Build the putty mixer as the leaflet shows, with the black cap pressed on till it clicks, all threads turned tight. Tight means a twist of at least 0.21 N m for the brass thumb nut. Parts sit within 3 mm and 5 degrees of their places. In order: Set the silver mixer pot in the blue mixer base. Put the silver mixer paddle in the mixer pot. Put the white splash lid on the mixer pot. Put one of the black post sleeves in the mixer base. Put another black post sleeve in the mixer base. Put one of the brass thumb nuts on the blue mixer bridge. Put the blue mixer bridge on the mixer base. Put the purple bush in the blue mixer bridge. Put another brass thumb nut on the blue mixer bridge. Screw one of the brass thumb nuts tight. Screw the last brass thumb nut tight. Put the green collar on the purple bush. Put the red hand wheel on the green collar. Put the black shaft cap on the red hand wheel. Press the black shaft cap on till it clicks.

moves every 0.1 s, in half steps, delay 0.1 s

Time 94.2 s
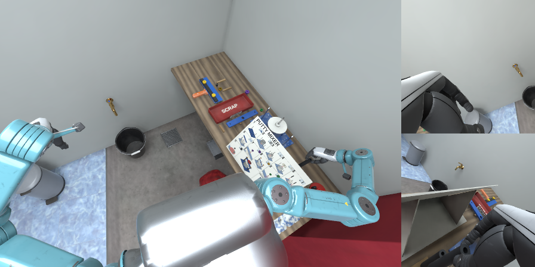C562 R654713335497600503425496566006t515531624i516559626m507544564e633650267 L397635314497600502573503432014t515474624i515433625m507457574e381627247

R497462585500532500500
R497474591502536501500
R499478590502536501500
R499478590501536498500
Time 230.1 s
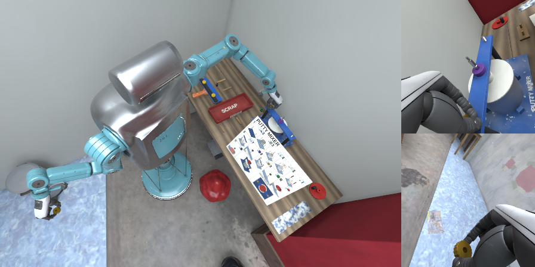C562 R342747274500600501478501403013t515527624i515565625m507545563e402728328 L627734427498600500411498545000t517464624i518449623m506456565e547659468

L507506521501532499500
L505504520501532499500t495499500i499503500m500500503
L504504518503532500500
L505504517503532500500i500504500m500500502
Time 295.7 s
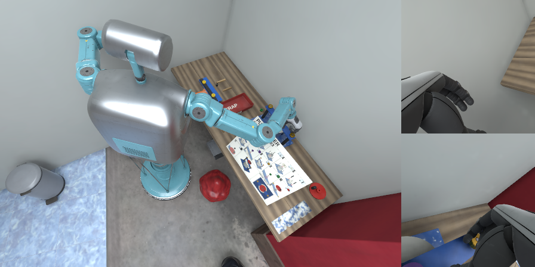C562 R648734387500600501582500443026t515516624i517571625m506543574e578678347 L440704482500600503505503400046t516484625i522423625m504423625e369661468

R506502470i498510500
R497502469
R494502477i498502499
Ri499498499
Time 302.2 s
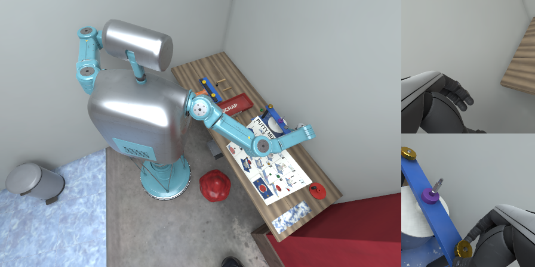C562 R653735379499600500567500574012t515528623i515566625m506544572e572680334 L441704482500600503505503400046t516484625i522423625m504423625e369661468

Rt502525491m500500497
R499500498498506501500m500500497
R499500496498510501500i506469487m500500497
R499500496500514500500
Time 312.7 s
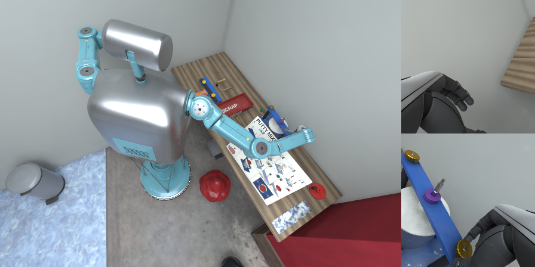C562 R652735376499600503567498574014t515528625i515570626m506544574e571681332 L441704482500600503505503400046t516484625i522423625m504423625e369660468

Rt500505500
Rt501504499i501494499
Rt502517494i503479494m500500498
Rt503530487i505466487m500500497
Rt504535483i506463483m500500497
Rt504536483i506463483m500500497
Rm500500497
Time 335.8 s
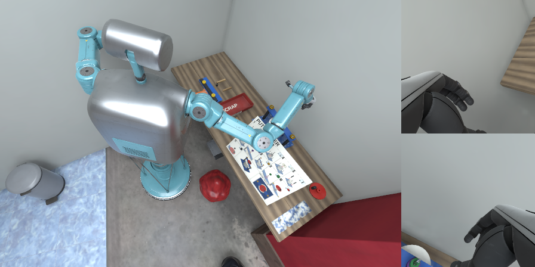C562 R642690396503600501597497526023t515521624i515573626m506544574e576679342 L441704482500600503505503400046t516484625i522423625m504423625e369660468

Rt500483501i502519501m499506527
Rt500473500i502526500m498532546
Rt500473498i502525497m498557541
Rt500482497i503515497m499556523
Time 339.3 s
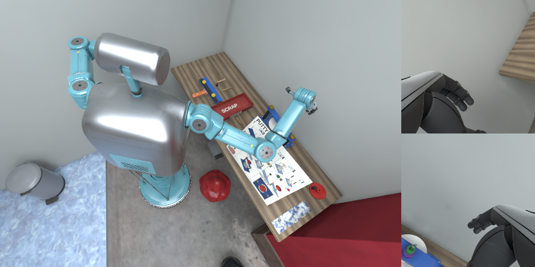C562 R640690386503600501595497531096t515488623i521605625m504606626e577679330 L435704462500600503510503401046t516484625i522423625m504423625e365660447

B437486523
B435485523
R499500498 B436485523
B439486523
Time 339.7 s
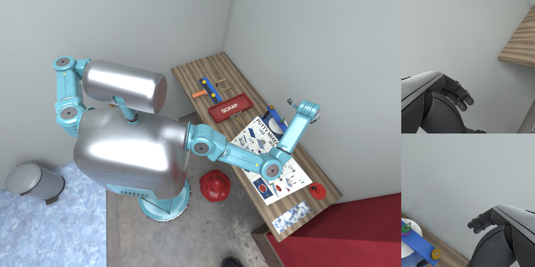C562 R639690371503600501593497537096t515488623i521605625m504606626e579679312 L428704432500600503517503401046t516484625i522423625m504423625e360660414

B444488521
B450489519
B457491516
B466493512
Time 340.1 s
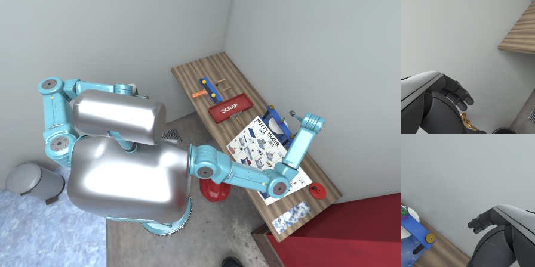C562 R638690358503600501590497543096t515488623i521605625m504606626e582679295 L424704406500600503523503403046t516484625i522423625m504423625e357660383

B477495508
B488497504
B495497502
B492490503
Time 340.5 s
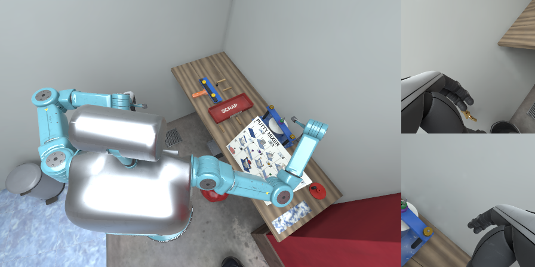C562 R638690353503600501589497545096t515488623i521605625m504606626e584679287 L424704397499600503525503403046t516484625i522423625m504423625e357660369

B483480506
B474470508
B467461510
B462456512
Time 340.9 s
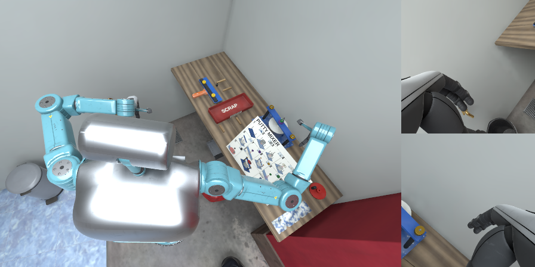C562 R646690348503600501588497546096t515488623i521605625m504606626e591679282 L431704388500600503527503404046t516484625i522423625m504423625e363660361

B460453513
B460453512
B462456512
B467462511
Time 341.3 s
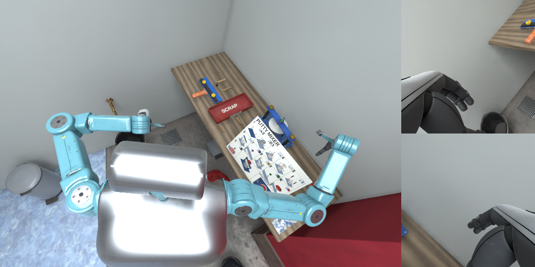C562 R664691338503600501587497550096t515488623i521605625m504606626e611679270 L447704369499600503530503405046t516484625i522423625m504423625e380660340

B474470509
B482479506
B491489503
hold
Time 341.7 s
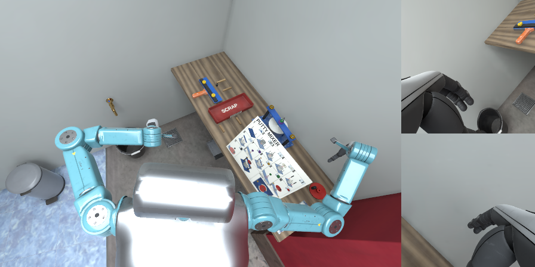C562 R675691332502600502585497552096t515488623i521605625m504606626e625679262 L457704358499600503533503406046t516484625i522423625m504423625e392660325

hold
hold
hold
hold
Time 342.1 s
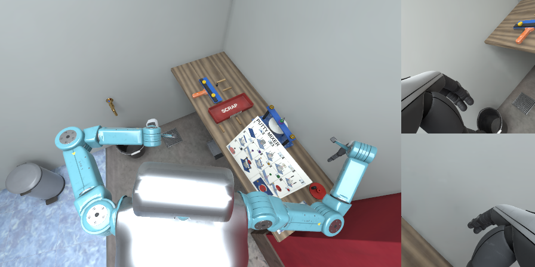C562 R674690332503600502585497552096t515488623i521605625m504606626e626679262 L457704359499600503533503406046t516484625i522423625m504423625e393660325

hold
hold
hold
hold
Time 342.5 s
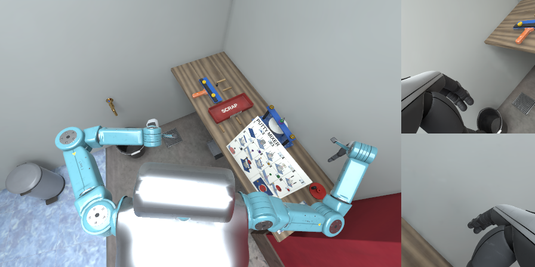C562 R674691332503600502585497552096t515488623i521605625m504606626e626679261 L457704359499600503533503406046t516484625i522423625m504423625e393660325

hold
hold
hold
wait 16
R511512485t500509502i500496501m500496500
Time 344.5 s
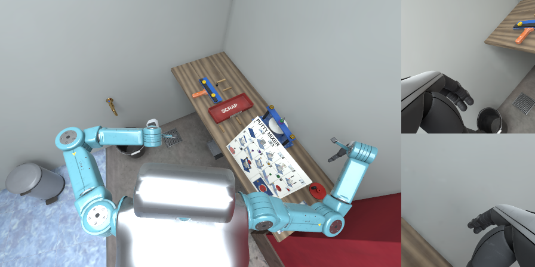C562 R674691332503600502585497552096t515488623i521605625m504606626e626679261 L457704358499600503533503406046t516484625i522423625m504423625e393660325

R522526469t500514502i500490501m500491500
R533542454t500516501i500489500m500489500
R539550447500502500500t500511500i500492499m500489500
R539558447t500509499i500492499m500489500
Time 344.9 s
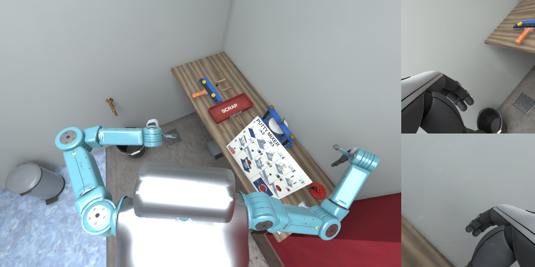C562 R679697325502600502585497552077t515503625i521593626m504597626e624683259 L457704358499600503533503406046t516484625i522423625m504423625e393660325

R537562450t500510500i500489500m500488500
R533566454t500506500i500489500m500488500
R529570458t500505500i500495500m500495500
R526576462t500503500i500496500m500495500
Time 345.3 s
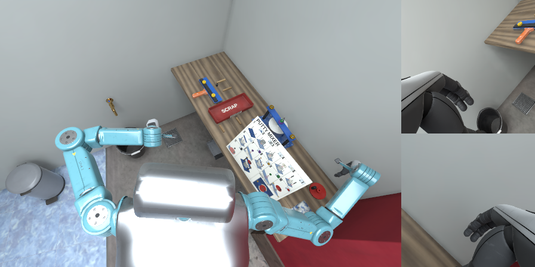C562 R687710315502600502586497551055t515512625i521582625m504582626e620690254 L457704358499600503533503406046t516484625i522423625m504423625e393660325

R524578466t500503500m500499500e483522481
R520580471t499500500i500498500m500498500e483520485
R516582475t500502500i500498500m500498500e483522491
R513584481500502500500t499500500i501500500m500499500e484524497
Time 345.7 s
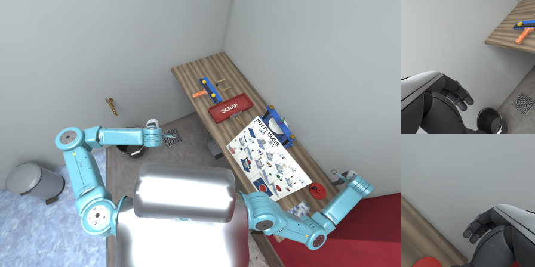C562 R692726308502600502586497551051t515514624i521579625m504580626e617695250 L457704358499600503533503406046t516484625i522423625m504423625e393660325

R509586485t500501500i500501500
R507584490t500499500i500501500
R503582492
R502568496
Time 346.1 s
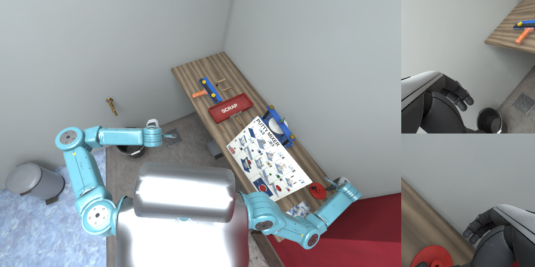C562 R694744305502600501586498551050t515514624i521580625m504579626e613700250 L457704358499600503533503406046t516484625i522423625m504423625e393660325

R500552498
R500528500
R500510500
hold
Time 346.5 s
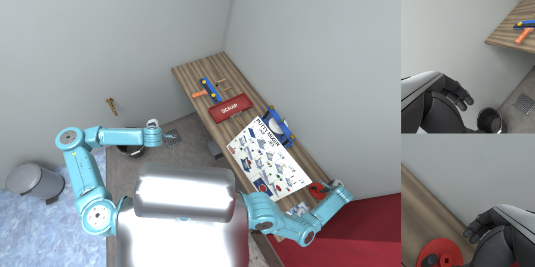C562 R694753305502600501586497551050t515514624i521580625m504579626e612703252 L457704358499600503533503406046t516484625i522423625m504423625e393660325

hold
R500518498t500503500i500497500m500497500
R502538498500500498500i500498500m500498500
R500552498t501508499i500495499m500497499
R500554500t500501500i500499500m500499500
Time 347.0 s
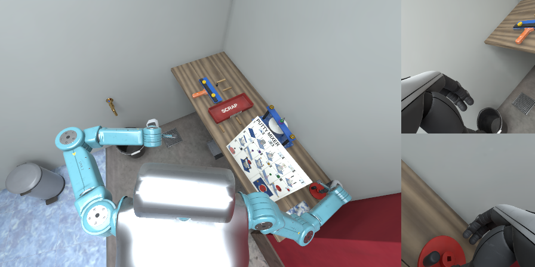C562 R694756305503600501586497550047t515516624i521578625m504578626e611704253 L457704358499600503533503406046t516484625i522423625m504423625e393660325

R500550500t500505500i500496500m500497500
R500538500t500499500i500500501m500499500
R500522500t500499500
Ri500501500
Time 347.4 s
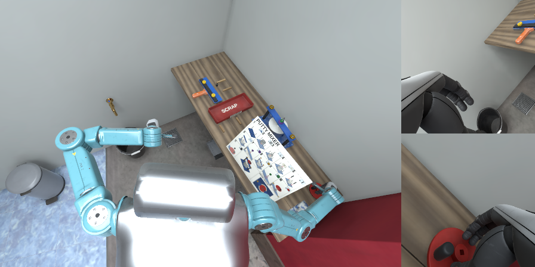C562 R694766305503600501586497550040t515520624i521575625m504575625e610705257 L457704358499600503533503406046t516484625i522423625m504423625e393660325

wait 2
Rt500502500i500497500m500497500
Rt500505500i500495500m500495500
Ri500495500
Rt500504500i500495500m500495500
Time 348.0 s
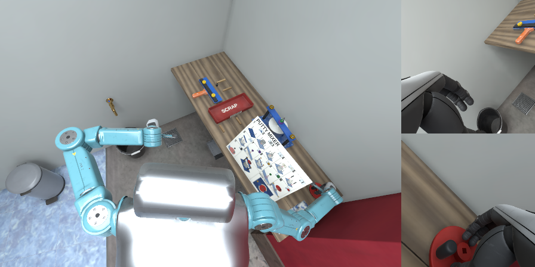C562 R694767305503600501586497550038t515520624i521573625m504573625e610706257 L457704358499600503533503406046t516484625i522423625m504423625e393660325

Rt500504500i500495500m500495500
Rt500504500i500495500m500495500
Rt500504500i500495500m500495500
Rt500504500i500495500m500495500
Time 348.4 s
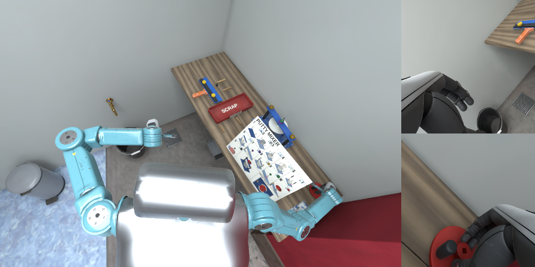C562 R694767305503600501586497550027t515525624i521567625m504567625e610706257 L457704358499600503533503406046t516484625i522423625m504423625e393660325

Rt500504500i500495500m500495500
Rt499500500i500494500m500495500
Rt500504499i500497499m500499499
Rt501512496i499493497m500498498
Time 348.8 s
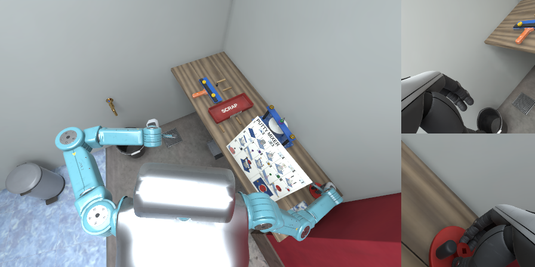C562 R694767305503600501586497550021t515526625i521562626m504562626e610705257 L457704358499600503533503406046t516484625i522423625m504423625e393660325

Rt502521494i499490496m500497498
Rt502520494i499489496m500495498
Ri499488496m500494498
Ri499487496
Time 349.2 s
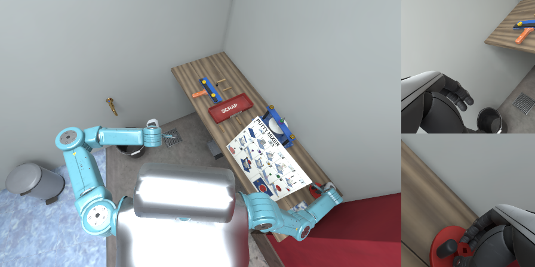C562 R694767305503600501586497550018t516529624i521562625m504563625e610706257 L457704358499600503533503406046t516484625i522423625m504423625e393660325

hold
hold
R500476500
R500452502
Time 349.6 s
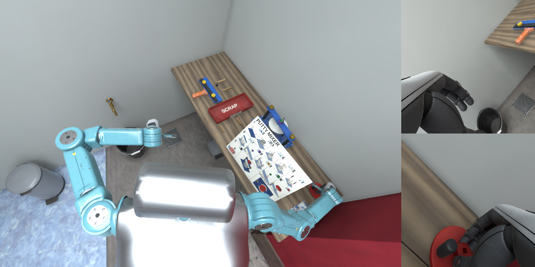C562 R694767305503600501586497550018t516529624i521562625m504562625e610706257 L457704358499600503533503406046t516484625i522423625m504423625e393660325

R498430502
R496418504
R496410506500502500500
R495410508
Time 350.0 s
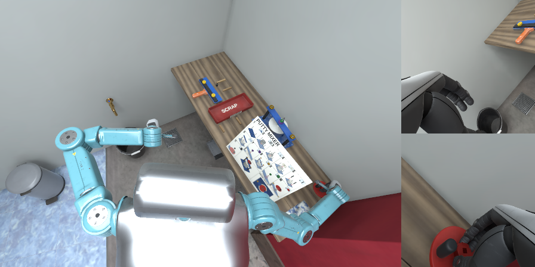C562 R693755305503600501586496551018t516529624i521562625m504562625e611704253 L457704358499600503533503406046t516484625i522423625m504423625e393660325

R493412510500502502500
R491412515500502502500
R489414519500504500500
R485414521
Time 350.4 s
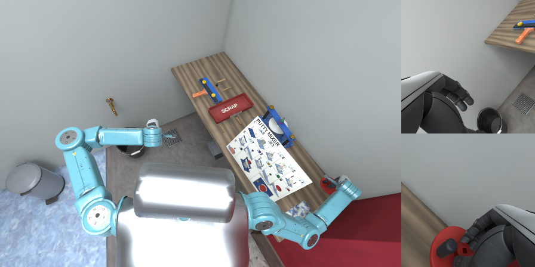C562 R692736307503600502587497549018t516529624i521562625m504562625e614700250 L457704358499600503533503406046t516484625i522423625m504423625e393660325

R483416523500504500500
R482416527500504500500
R478420533500506502500t500518494
R474422538500506502500e523466519
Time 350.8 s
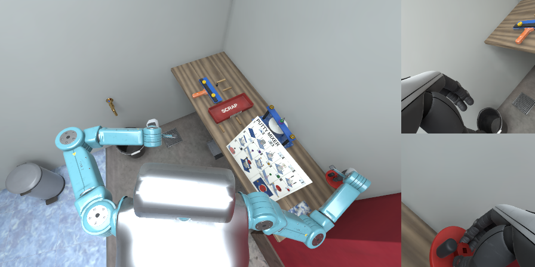C562 R689719312503600501588496547018t516529624i521562625m504562625e617695252 L457704358499600503533503406046t516484625i522423625m504423625e393660325

R470426540500508500500e523464521
R469428542500508500500
R467432548500508500500
R465436552500508500500
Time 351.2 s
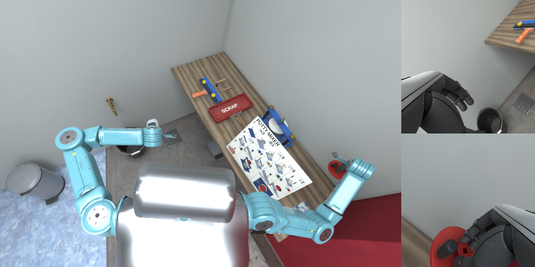C562 R683703320503600501591497542018t514529624i521562626m503562625e622688256 L457704358499600503533503406046t516484625i522423625m504423625e393660325

R461442555500510500500
R459446557500510502500
R463456552500508502500
R471466544500506500500
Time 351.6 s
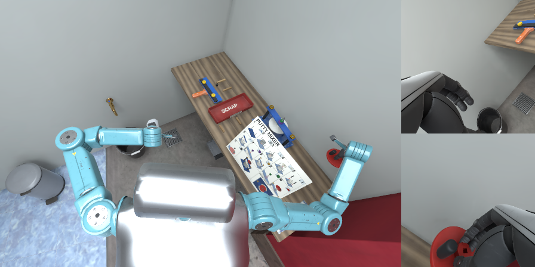C562 R675691332503600501593497535018t514529624i521562626m503562625e626680264 L457704358499600503533503406046t516484625i522423625m504423625e393660325

R484482525500504500500
R493494508
hold
hold
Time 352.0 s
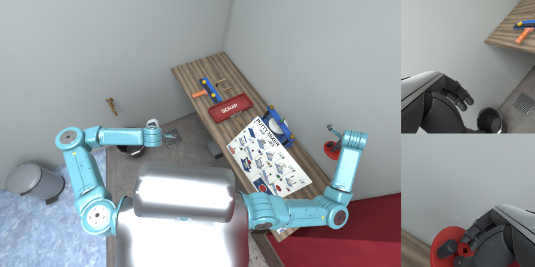C562 R671687337503600501595497532018t514529624i521562626m503562625e628674267 L457704358499600503533503406046t516484625i522423625m504423625e393660325

R500500500502500500500
hold
hold
R500498500 B502503499
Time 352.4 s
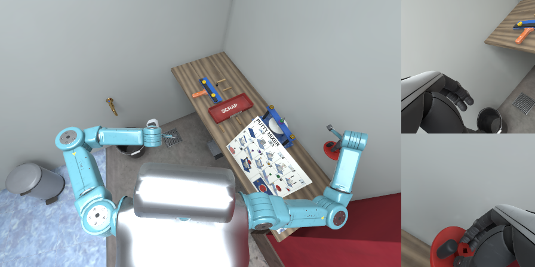C562 R671687337503600501595497532018t514529624i521562626m503562625e627675267 L457704358499600503533503406046t516484625i522423625m504423625e393660325

B509510497
B517520494
B526531491
Rt502518495i500487495 B533539489
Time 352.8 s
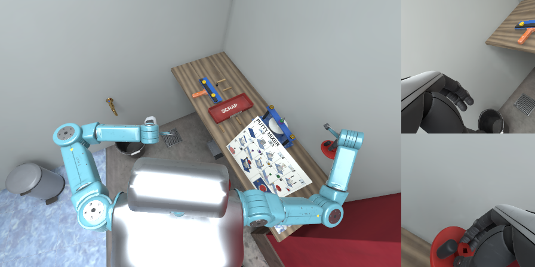C562 R666687340502600502595497531018t514529624i521562626m503562625e623675269 L453704363499600503532503405046t516484625i522423625m504423625e389660329

B537544487
B539546486
B539546486
B537544487
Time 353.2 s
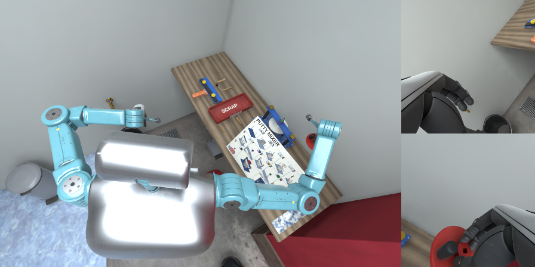C562 R649687349503600501596497527017t514529624i522561625m503562625e605675279 L437704381499600503528503404046t516484625i522423625m504423625e373660348

B533538489
B526531491
B518521494
B509511497
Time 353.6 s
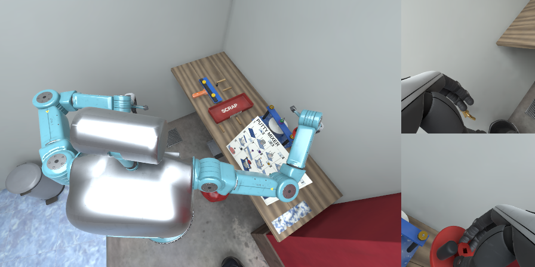C562 R635686357503600501597497524017t514529624i522561625m503562625e588675289 L424704396500600503525503403046t516484625i522423625m504423625e359660366

B505503498
B510501496
B522503493
B534506489
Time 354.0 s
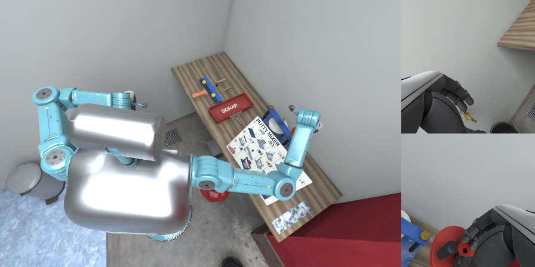C562 R635687358503600502597497523017t514529624i522561625m503562625e585674292 L424704399499600504524504403046t516484625i522423625m504423625e357660371

R498500511498500500500t503518495m501494498 B544508486
B552509483
R502500500 B558510481
B562511480
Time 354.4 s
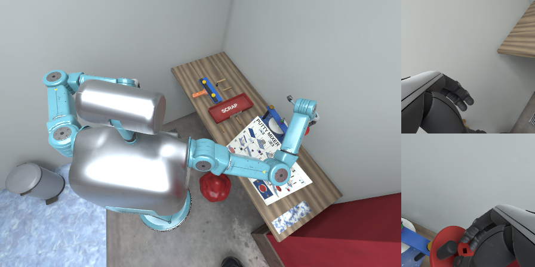C562 R635687370503600501598497519017t515529624i522561625m504562625e583674305 L427704421500600503519503402046t516484625i522423625m504423625e358660393

B565511479
B565511479
B563510479
B559509480
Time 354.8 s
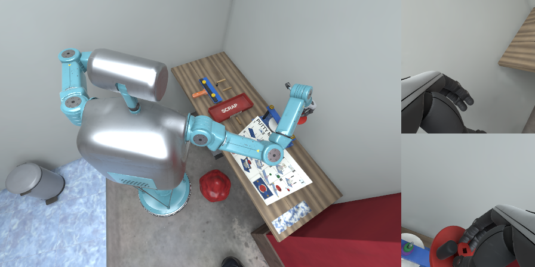C562 R637687387503600501599497513017t515529624i522561625m504562625e581674325 L432704451500600503513503401046t516484625i522423625m504423625e362660426

B554509482
B547508485
B538507488
B528505491
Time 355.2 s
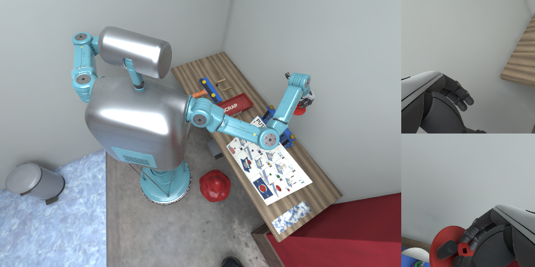C562 R639687401503600500600497508017t515529624i522561625m504562625e580674342 L438704475500600503508503400046t516484625i522423625m504423625e367660455

B517503494
hold
Rt503519494
hold
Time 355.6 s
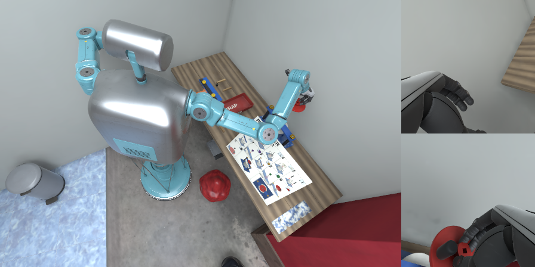C562 R640687404503600500600497506017t515529624i522561625m504562625e580674348 L440704481500600503506503400046t516484625i522423625m504423625e369660466

hold
hold
hold
hold
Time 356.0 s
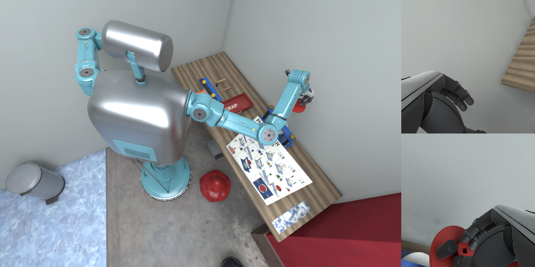C562 R640687404503600500600497506017t516529624i522561625m504562625e580674347 L440704481500600503506503400046t516484625i522423625m504423625e369660465

R499502498500502500500
R500512500500510500500
R501524502500520500500
R503538501500528500500
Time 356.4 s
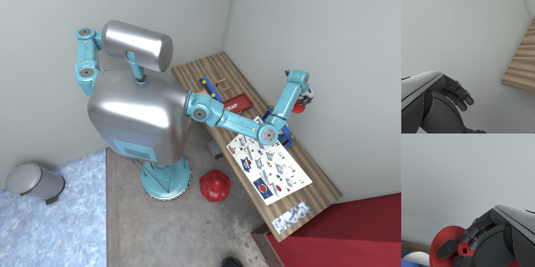C562 R640688403503600500600497501017t516529624i522561625m504562625e580674348 L440704481500600503506503400046t516484625i522423625m504423625e369660465

R503548501500532500500
R503560501500532500500
R503570501499530498500
R503576501500522500500
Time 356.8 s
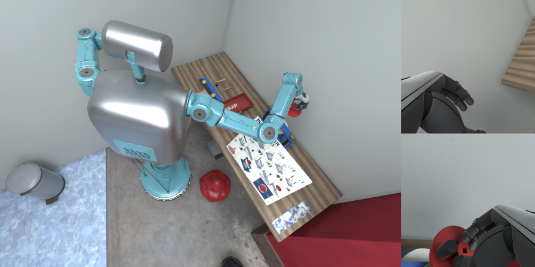C562 R641699404503600500598497479017t516529624i522561625m504562625e580675349 L440704481500600503506503400046t516484625i522423625m504423625e369660465

R501574502500514500500e497508499
R500562500
R500548500
R500526500
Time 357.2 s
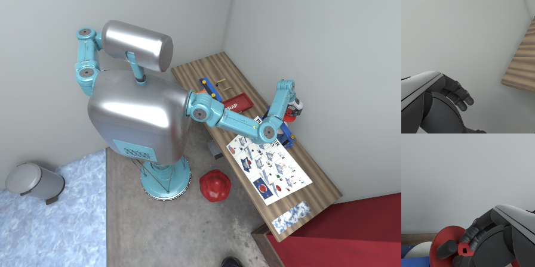C562 R641714404503600499596497471017t516529624i522561625m504562625e579677349 L440704481500600503506503400046t516484625i522423625m504423625e369660465

R500508500
hold
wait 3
R499498498
hold
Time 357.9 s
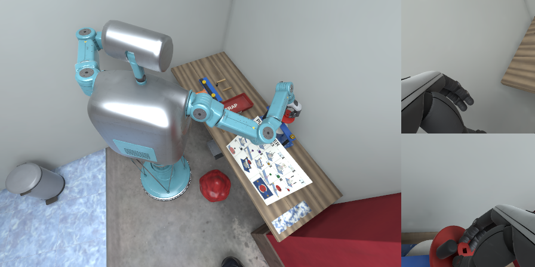C562 R641716404503600499596497471017t516529624i522561625m504562625e579678348 L440704481500600503506503400046t516484625i522423625m504423625e369660465

hold
R500500500
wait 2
R500502500t503516495i498489496
R500506500t503514496i498491497m501495498
R501510502t502512497i499492497m501496498
